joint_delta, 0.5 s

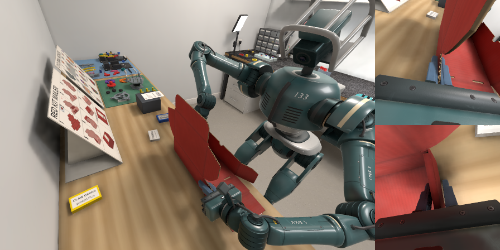R joints 117 34 -123 112 -101 60 82, 498 -134 22, 42 0 -91, -1 -100 -1, 22. L joints 61 36 -60 70 -48 67 -77, 555 84 41, -2 -94 -33, -100 1 1, 2. Torso joints 241. Base. Camera 798 346 535, -43 -68 -59, -86 50 5

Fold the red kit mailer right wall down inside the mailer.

R498495493511458501539500 L506499492503489497509498 B500500500
